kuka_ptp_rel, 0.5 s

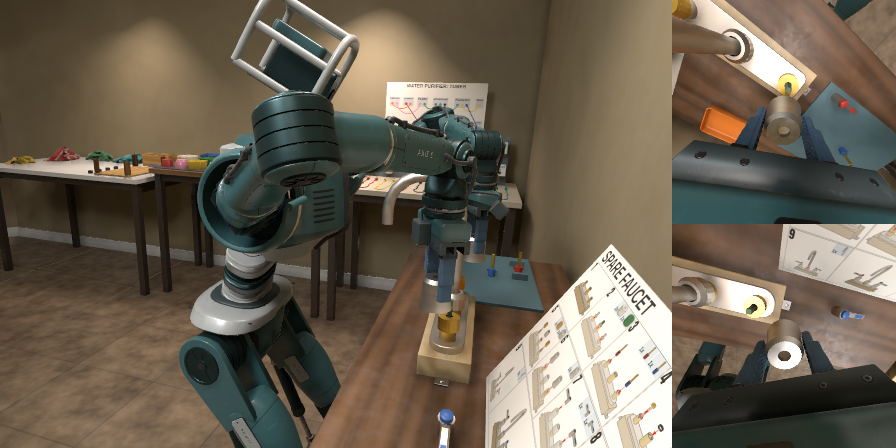R joints 127 48 -115 121 112 -81 40, 369 -186 172, 0 0 -100, 44 -90 0, 49. L joints 115 30 -104 105 110 -83 -87, 421 87 173, 1 -1 -100, -37 93 -1, 49. Torso joints 358. Base. Camera 413 -899 458, -28 92 -26, 95 30 3

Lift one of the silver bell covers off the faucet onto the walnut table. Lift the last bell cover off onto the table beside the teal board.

R: PTP_REL {A1 2.19, A2 22.84, A3 -8.80, A4 8.08, A5 -10.75, A6 -4.35, A7 -0.21}
R: GRIP(38.9)
L: PTP_REL {A1 -8.70, A2 -1.22, A3 -3.58, A4 -12.87, A5 -6.31, A6 3.41, A7 -26.77}
L: GRIP(38.8)
SET_torso({t1 1.9})
